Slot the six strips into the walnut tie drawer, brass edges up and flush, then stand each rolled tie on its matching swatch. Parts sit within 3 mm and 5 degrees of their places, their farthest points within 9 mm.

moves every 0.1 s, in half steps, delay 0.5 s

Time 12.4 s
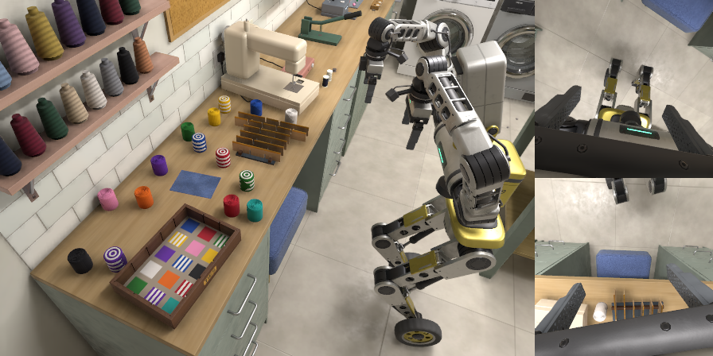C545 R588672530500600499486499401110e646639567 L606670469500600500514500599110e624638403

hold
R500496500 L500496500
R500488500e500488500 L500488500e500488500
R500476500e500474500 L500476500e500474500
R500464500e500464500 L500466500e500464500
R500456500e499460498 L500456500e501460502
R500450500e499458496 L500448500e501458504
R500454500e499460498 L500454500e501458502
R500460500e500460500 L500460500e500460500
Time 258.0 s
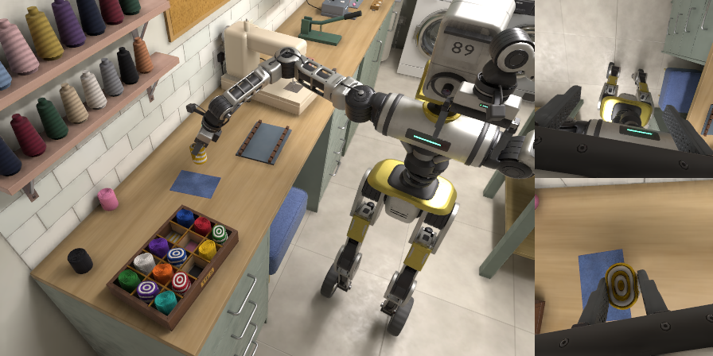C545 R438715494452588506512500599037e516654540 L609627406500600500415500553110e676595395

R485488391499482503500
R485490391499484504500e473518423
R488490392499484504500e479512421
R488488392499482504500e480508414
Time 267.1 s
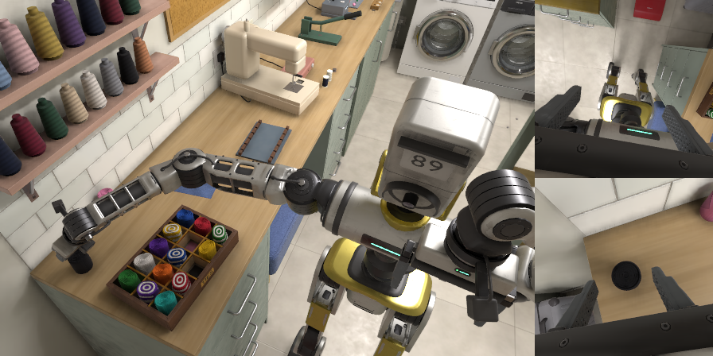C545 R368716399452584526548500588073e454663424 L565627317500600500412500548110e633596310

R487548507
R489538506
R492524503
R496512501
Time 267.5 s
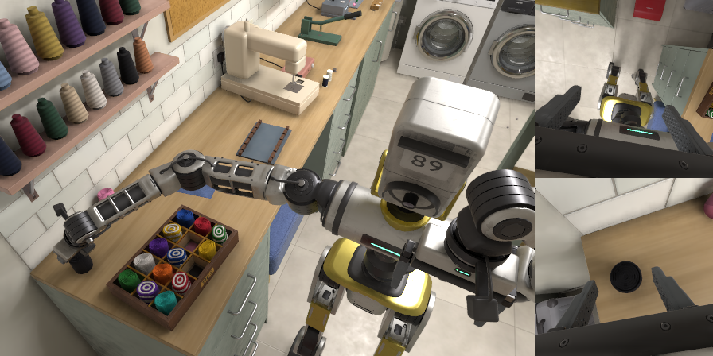C545 R367723400452584526548500588073e453665422 L565627317500600500412500548110e633596310

hold
hold
hold
R500498500500498500464
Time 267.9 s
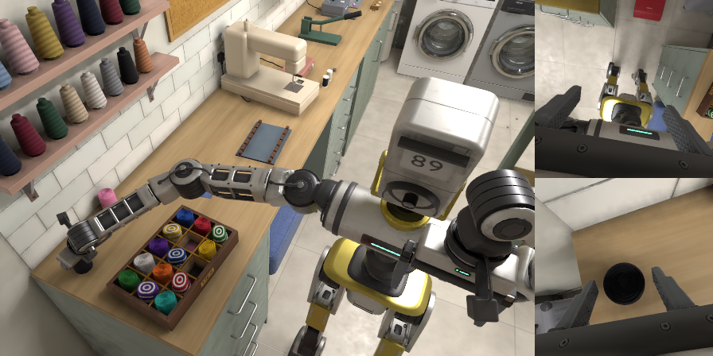C545 R364732401452584526548500588073e452668418 L565627317500600500412500548110e633596310

R500498500500496500500
hold
hold
hold
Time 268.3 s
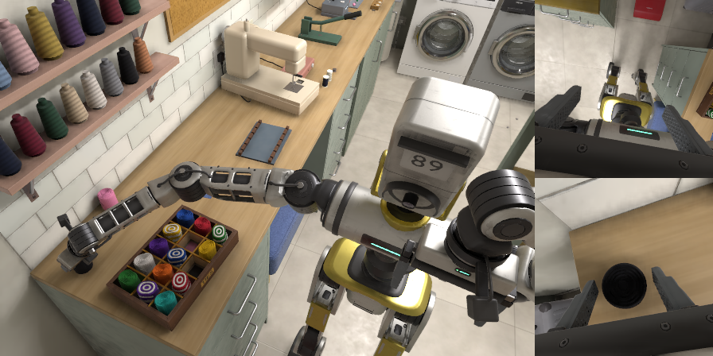C545 R364733401452584526548500588072e452669418 L565627317500600500412500548110e633596310

hold
hold
R500484500
R502468499500498500500
R511456500501492496500
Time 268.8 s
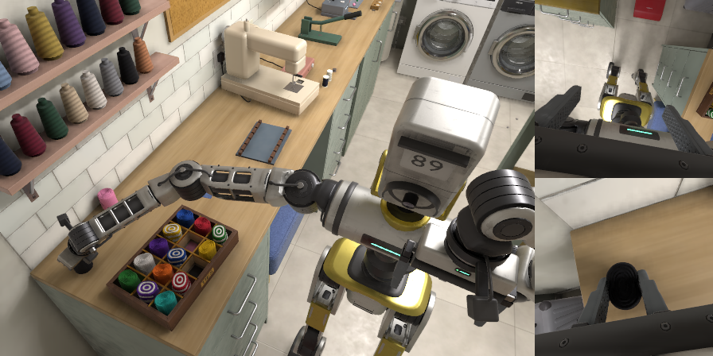C545 R364733401452584525546500589037e452668419 L565627317500600500412500548110e633596310

R523452498501484491500
R537462496502476489500
R547476494501470485500
R551484495501468485500
R550484493501466485500
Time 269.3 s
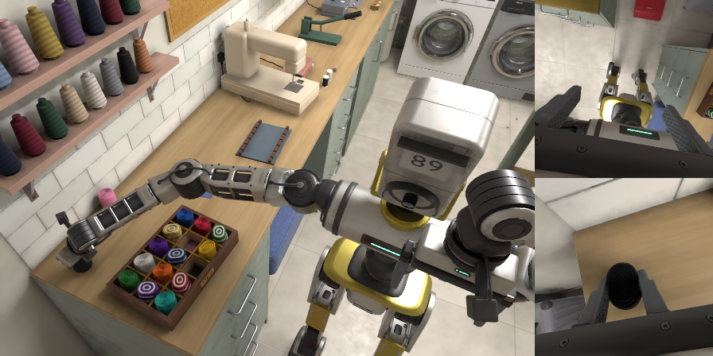C545 R364729401452584525545500589037e453666421 L565627317500600500412500548110e633596310

R550482493501466485500
R551482495500466487500
R551482495500466487500
R551482495500466487500
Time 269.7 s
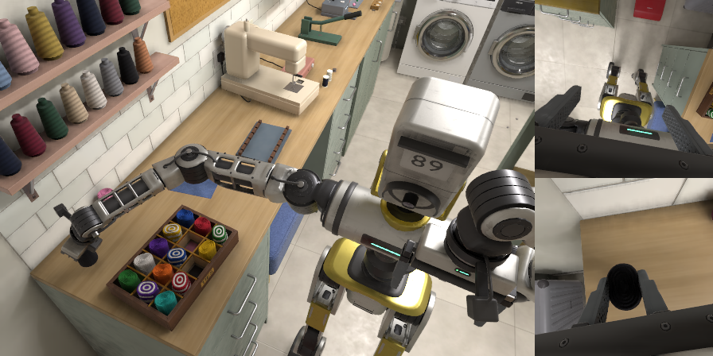C545 R374721400456589516524495597037e456660432 L565627317500600500412500548110e633596310

R550482493499464490500
R550482493497464491500
R551484495497464491500e526490533
R551484495497464492500
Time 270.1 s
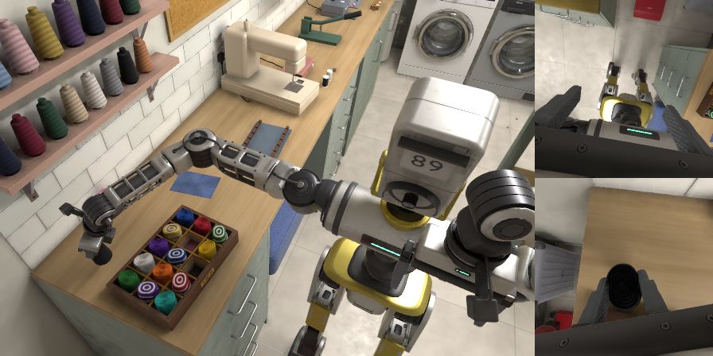C545 R385717399462593506497493600037e461655440 L565627317500600500412500548110e633596310

R550486493495464493500
R553488494495464493500
R553488494494464496500
R551490495494464496500
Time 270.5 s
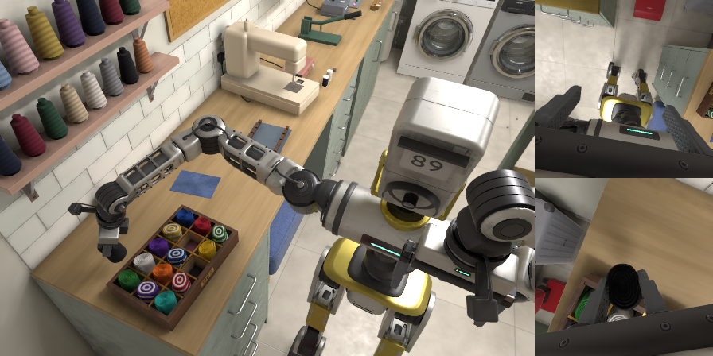C545 R395713397468595496474495596037e467651448 L565627317500600500412500548110e633596310

R552492497494464496500
R552494497493464498500
R552496497492464501500e533504527
R552498497492464501500
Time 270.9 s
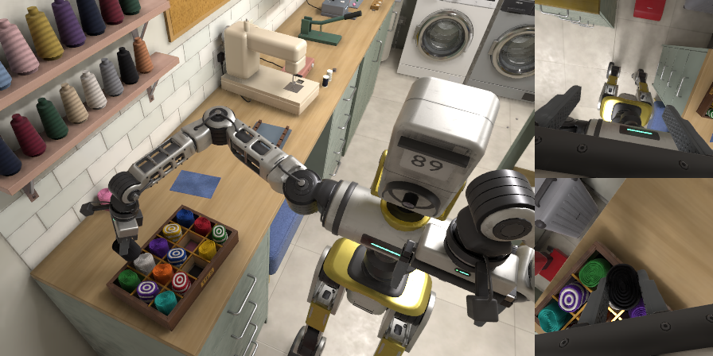C545 R407710396475596485448499585037e473648454 L565627317500600500412500548110e633596310

R551500495492464501500
R554500496490466501500
R554498496490466501500
R554498496489464504500
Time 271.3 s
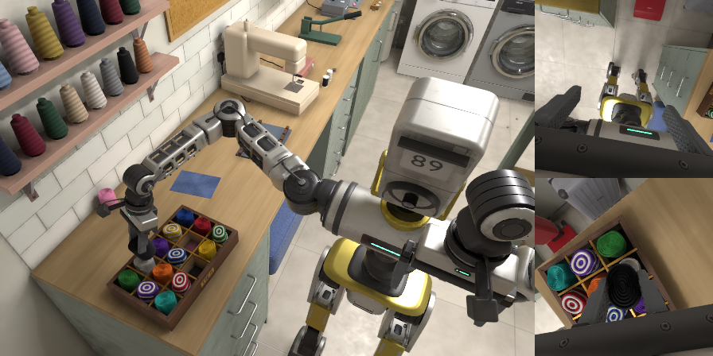C545 R418709395482595475427504568037e480647460 L565627317500600500412500548110e633596310

R552498497489464504500
R552498497489466506500e534520520
R552500497487466507500
R552498497486468507500
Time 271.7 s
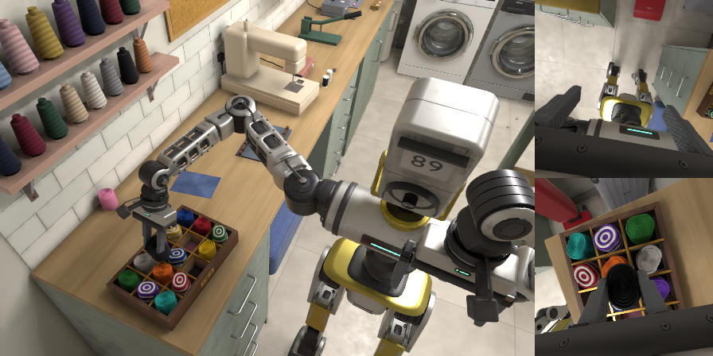C545 R430709394488593464411507546037e487648465 L565627317500600500412500548110e633596310

R546498499487472507500
R537502498489476506500
R525512498493484505500
R515518499497492503500
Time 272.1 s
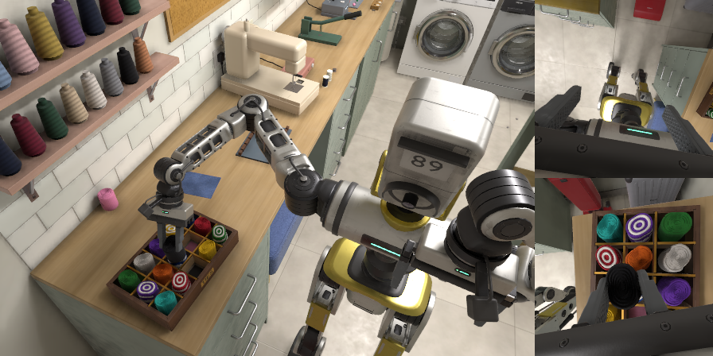C545 R443708393496588453402505517037e495652469 L565627317500600500412500548110e633595310

R506514500500496500500
hold
hold
hold
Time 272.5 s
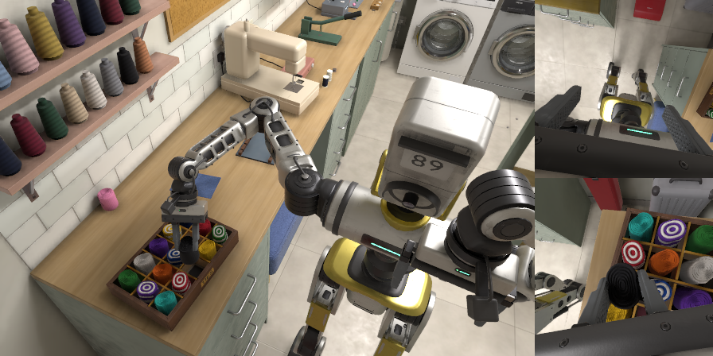C545 R451709392501584446400500499037e502655472 L565627317500600500412500548110e633595310

hold
R499512498
R499526496
R499538498e493514498
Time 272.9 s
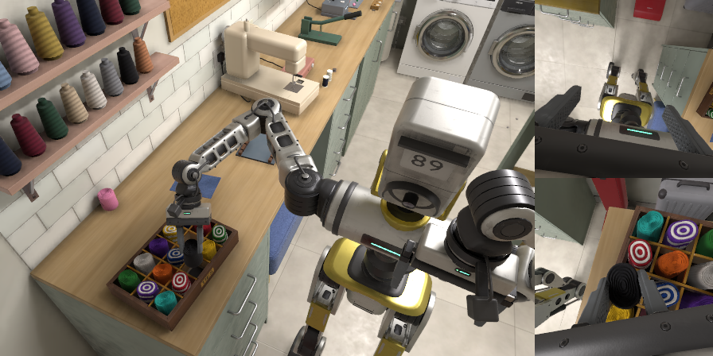C545 R452711392502584446400500497037e502656472 L565627317500600500412500548110e633595310

R500546500
R500548500
R500546500
R500538500
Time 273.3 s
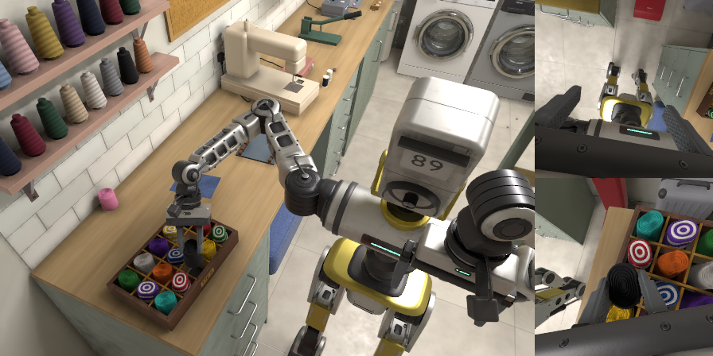C545 R451713392502584446400500498037e501656472 L565627317500600500412500548110e633595310

R500528500
R500514500
hold
hold
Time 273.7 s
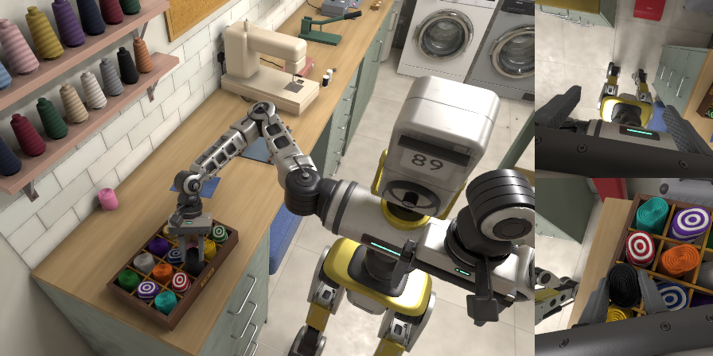C545 R451723392502584446400500498037e499658471 L565627317500600500412500548110e633595310

R500500500500500500512
hold
hold
hold
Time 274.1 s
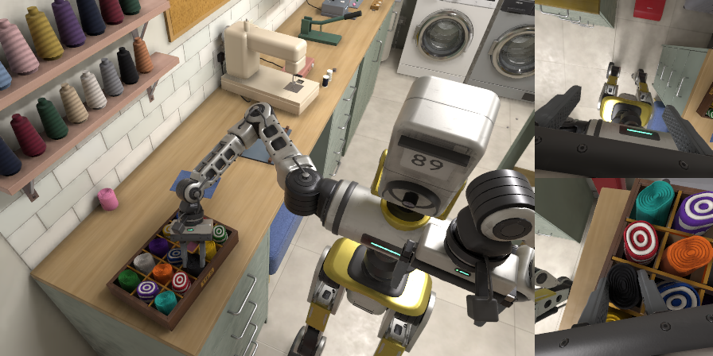C545 R451728392502584446400500498037e498659471 L565627317500600500412500548110e633595310

hold
hold
R500484500
R497466503500502500500
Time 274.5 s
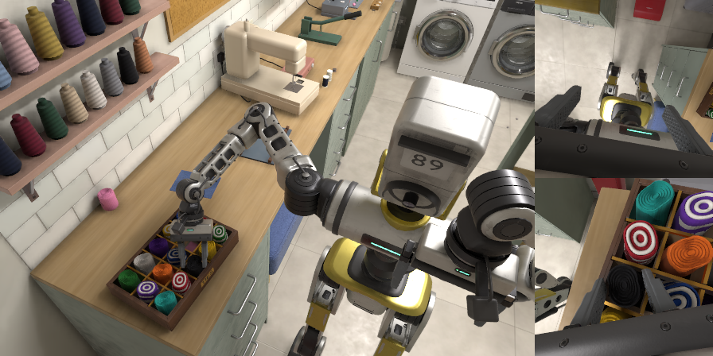C545 R451728392501584446400500498049e498659471 L565627317500600500412500548110e633595310

R487458511504508499500e512494504
R474462522508516499500e507490502
R459478534510526499500
R449494543512534498500
R446502544512536498500
R446502544511536500500
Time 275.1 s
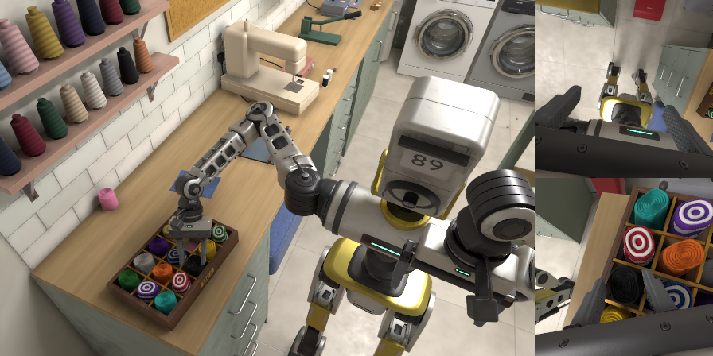C545 R449721393500585447400501502049e500658471 L565627317500600500412500547110e633596310

R444502545509536501500e492488496
R444500545510536503500e492490496
R446500546510538503500e492490496
R446500546508538504500e492488496
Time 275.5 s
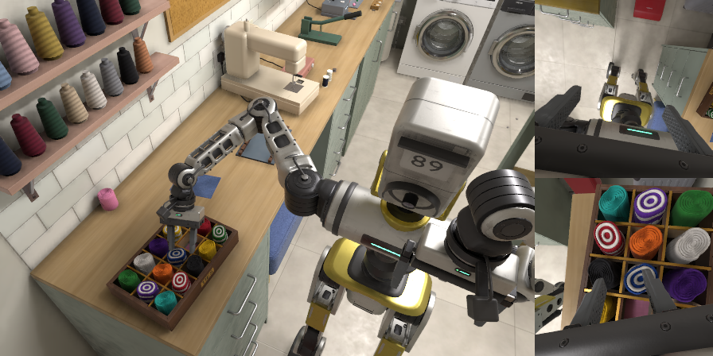C545 R440719401490589455403501523049e499653471 L565627317500600500412500548110e633596310

R444500547506538504500
R446502546505536507500
R446500544503536508500
R446500544503538508500
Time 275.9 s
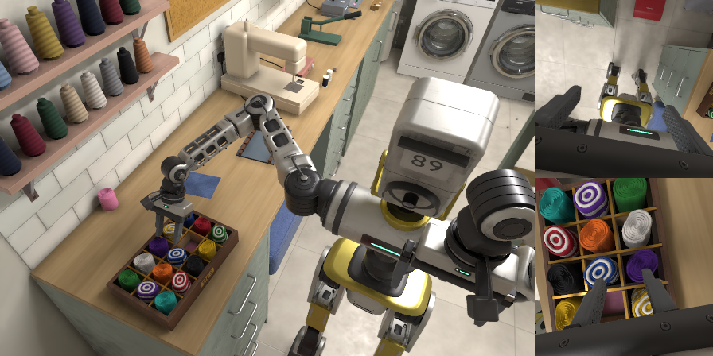C545 R428719411478591466413498549049e497651470 L565627317500600500412500548110e633595310

R446498544501538510500e487500494
R446498546501536510500
R446498546500536511500
R446500546498536513500
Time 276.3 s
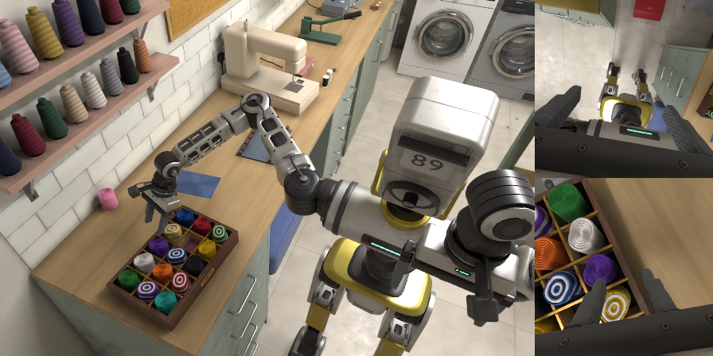C545 R416719422466591477430493571049e495648469 L565627317500600500412500548110e633595310

R446500544498536513500
R446498544496534514500
R446496544495534517500e485512493
R446496546495534517500e485516493
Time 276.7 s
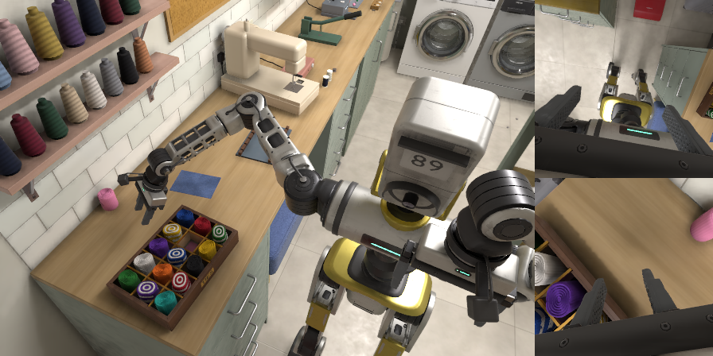C545 R403719433453588490457488589049e491648467 L565627317500600500412500548110e633595310

R446498546493534517500e480516490
R446496546491532518500e477518489
R446496544492532520500
R448496544492530520500
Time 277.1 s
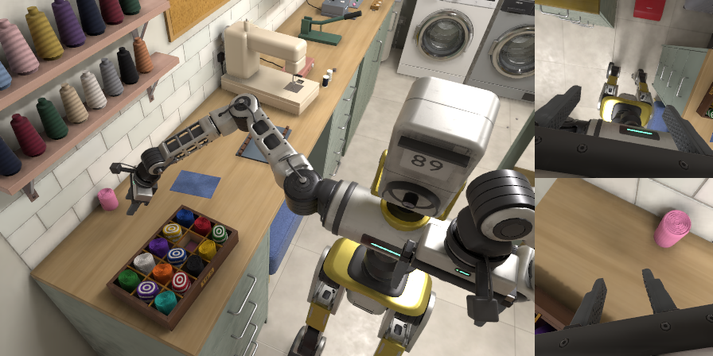C545 R392719442444583499480487597049e487649465 L565627317500600500412500547110e633596310

R454498539492526520500
R461498533491522518500
R474508522495516510500
R486518514498508505500
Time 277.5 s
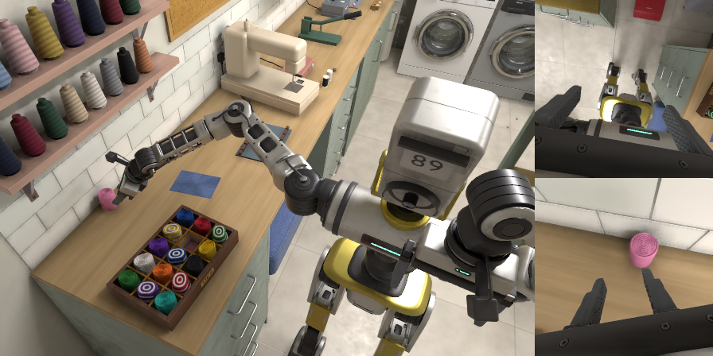C545 R380718452435575510506492600049e482653462 L565627317500600500412500548110e633596310

R494514506
hold
R502500499
hold
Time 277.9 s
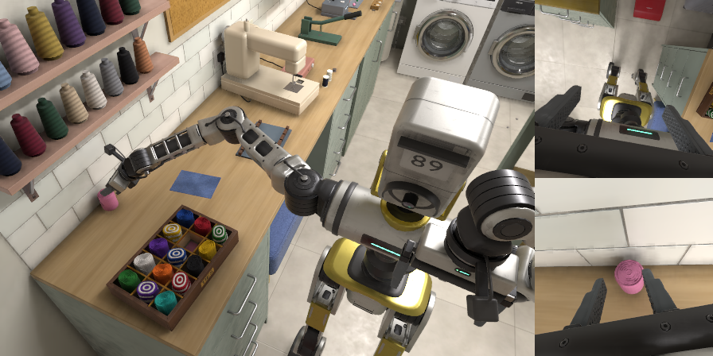C545 R372719459428568517523500597049e478656459 L565627317500600500412500548110e633596310

R498502501500500500524
R492514503
R487528505
R480542505
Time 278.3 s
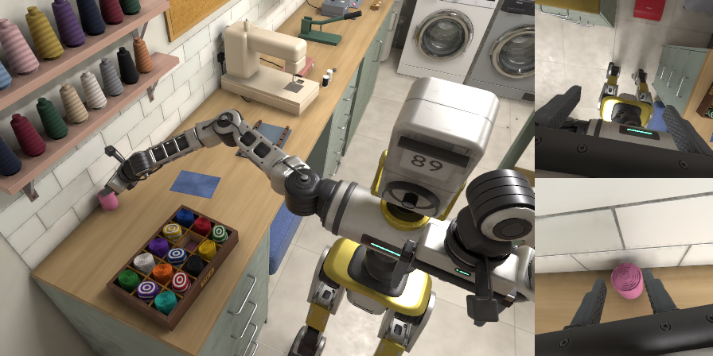C545 R371720460428567518524500597049e477657459 L565627317500600500412500548110e633596310

R477550506
R478542504
R484528503
R492512503
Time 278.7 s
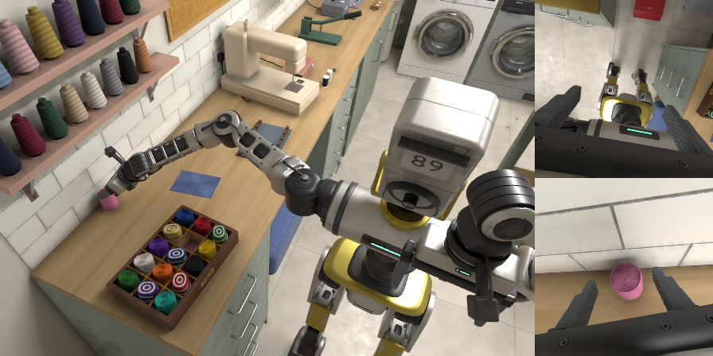C545 R369725461428567518524500597073e475658457 L565627317500600500412500548110e633596310

hold
R500500500
hold
R500502500500500500464
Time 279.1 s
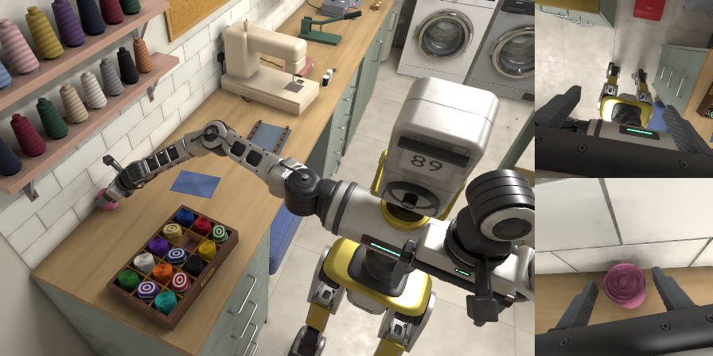C545 R365733462428567518524500597073e468660450 L565627317500600500412500548110e633596310

R500500500500498500500
R500500500500496500500
hold
hold
R500500500500500500497
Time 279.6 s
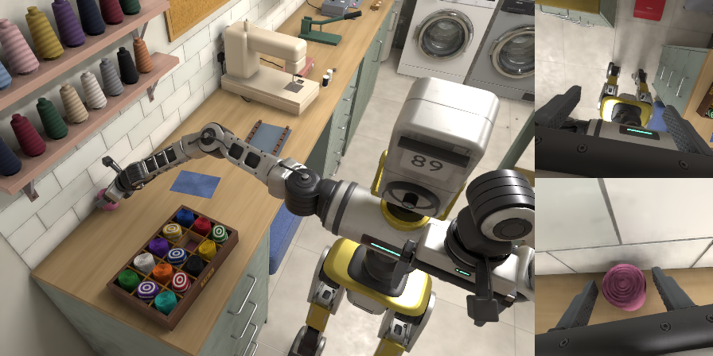C545 R365733462428567518524500597061e468661449 L565627317500600500412500548110e633596310

R500500500500500500496
hold
R500500500500500500503
hold
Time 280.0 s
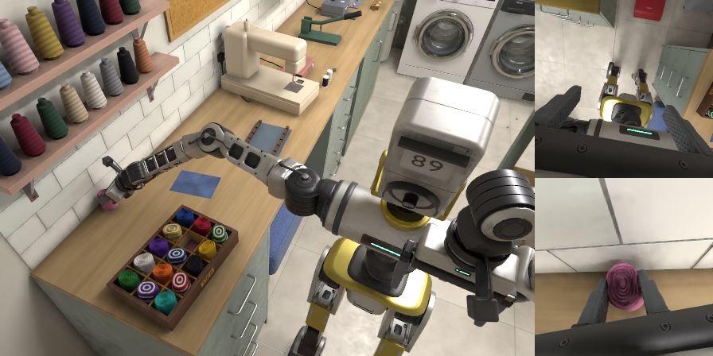C545 R365733462428567516522500598037e468661450 L565627317500600500412500548110e633596310

hold
hold
hold
R501502502
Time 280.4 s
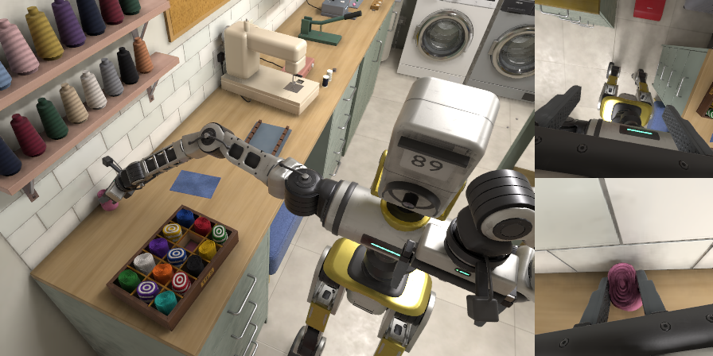C545 R365733462428567516522500598037e468661450 L565627317500600500412500548110e633596310

hold
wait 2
R500484500
R501468497
R511458494502494495500e527494529
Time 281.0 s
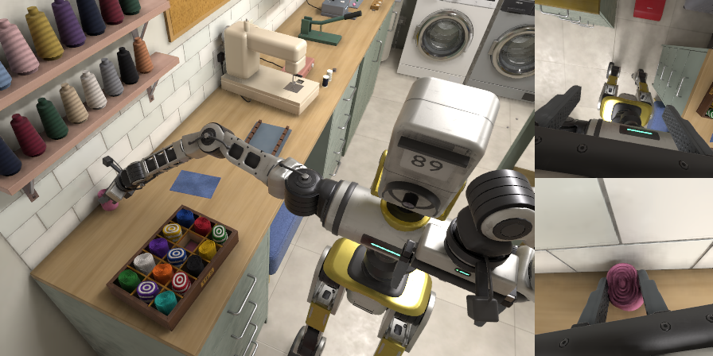C545 R365733462428567516522500598037e468661450 L565627317500600500412500548110e633596310

R519454487503488490500e530490532
R529464479505480485500
R539480472506474481500
R543486470508470480500
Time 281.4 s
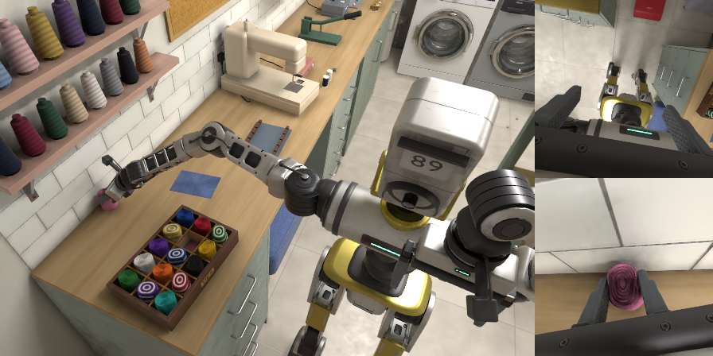C545 R365728461428567516521499598037e469660451 L565627317500600500412500548110e633596310

R543486470506468481500
R542484468504468482500
R542484468505468483500
R543484470505468483500
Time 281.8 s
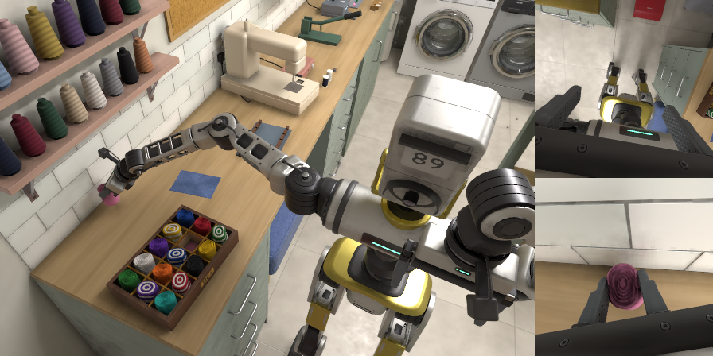C545 R372722456435575508505494600037e476657457 L565627317500600500412500548110e633595310

R543484470503468484500e522502514
R542484468502466487500
R542484468500466487500
R543484470500466487500
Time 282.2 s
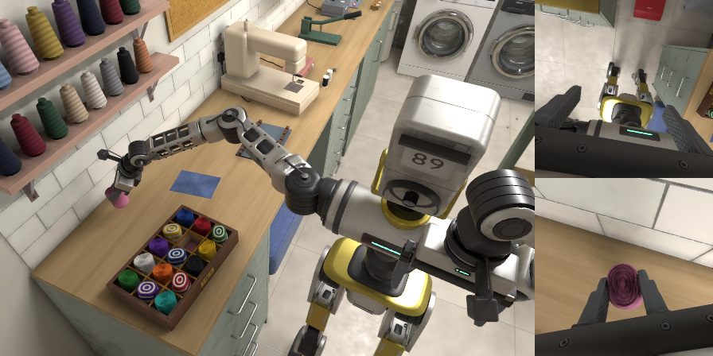C545 R382718450444583497480490597037e481655461 L565627317500600500412500548110e633595310

R543484470498466488500
R543486470497464491500
R543486472497464491500
R543488472495466491500e513512508
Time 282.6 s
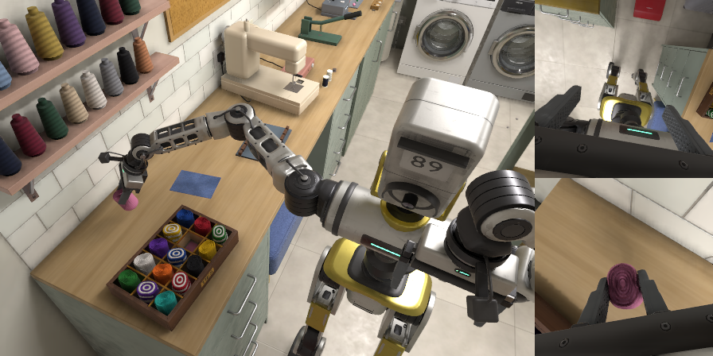C545 R391715443456588485455492589037e485655464 L565627317500600500412500547110e633596310

R545490471495466493500
R546492473494464494500
R546492473492464494500
R546494473490466495500
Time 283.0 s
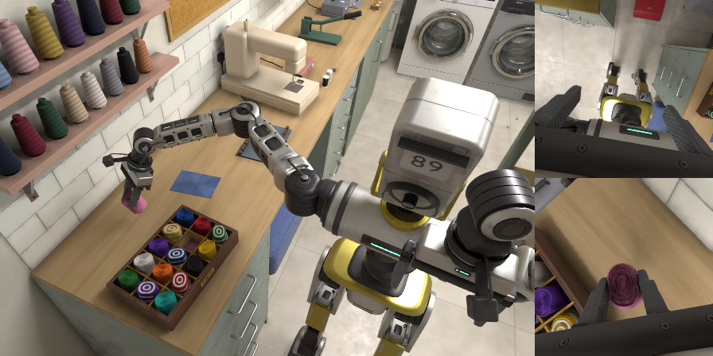C545 R401711437468591473433498574037e488655466 L565627317500600500412500548110e633596310

R546496475490466497500
R548498475489466498500
R549498476489466498500
R547498477487466500500e517524507
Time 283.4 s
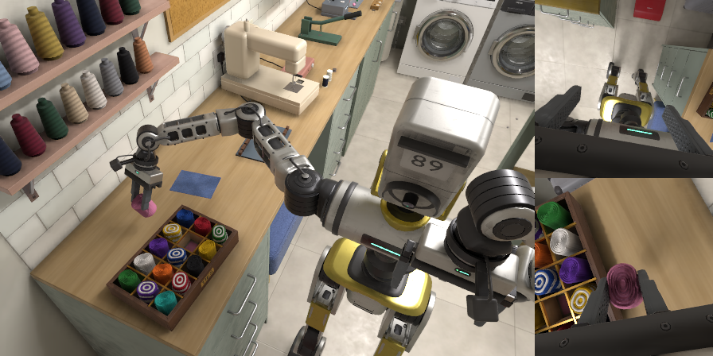C545 R411710431480590461416504554037e491657468 L565627317500600500412500548110e633596310

R547500477485466501500
R548498475484468502500
R546498475484468502500
R547498477484468503500
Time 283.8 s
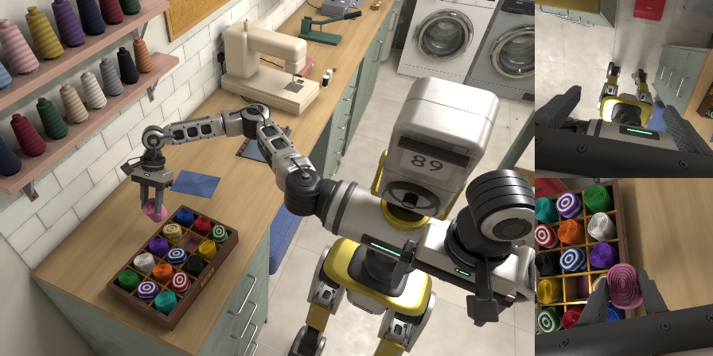C545 R420709426491587452406508533037e495659469 L565627317500600500412500548110e633596310

R547496477482468504500
R547496477480470505500
R545496478480472505500e515530501
R541498479482476504500
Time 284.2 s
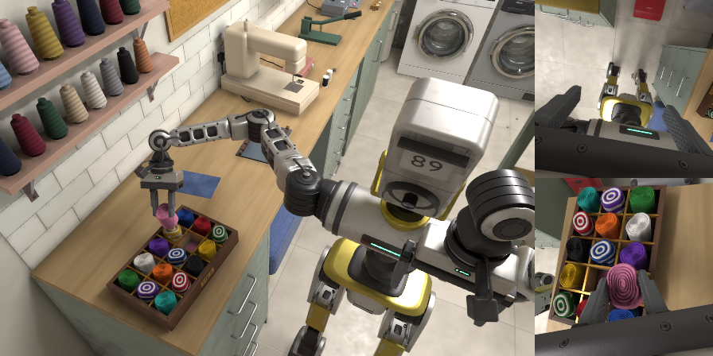C545 R431709420505580440400509504037e498664471 L565627317500600500412500548110e633596310

R535500484484480503500
R522510490488486502500
R513518495494492502500
R506514498
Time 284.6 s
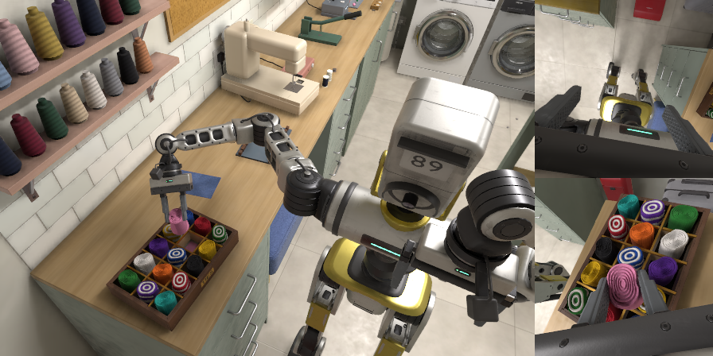C545 R440708415514572433401504483037e502669471 L565627317500600500412500548110e633596310

hold
hold
hold
hold
